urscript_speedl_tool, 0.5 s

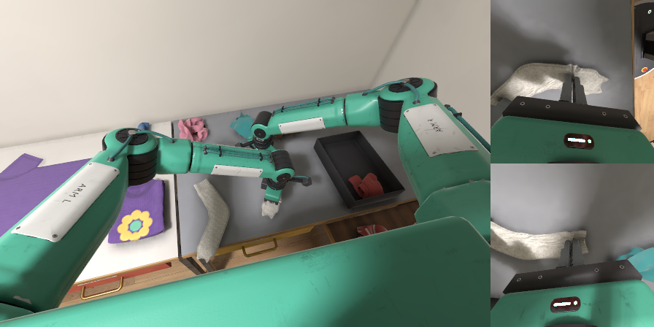R 61 697 508, 0 100 0, -58 0 81, 4. L 99 697 345, 0 100 0, -31 0 -95, 4. Base. Head -12 54. Camera 1511, 0 81 59, 100 0 0

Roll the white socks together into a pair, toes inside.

speedl(in_tool([0.000, -0.006, 0.000, 0.00, 0.00, 0.00]), a=5) # right
rq_move(245) # right
speedl(in_tool([-0.001, -0.005, -0.002, 0.00, 0.00, 0.00]), a=5) # left
rq_move(247) # left
set_base([0.000, 0.000, 0.000])
set_head([0.00, 0.00])
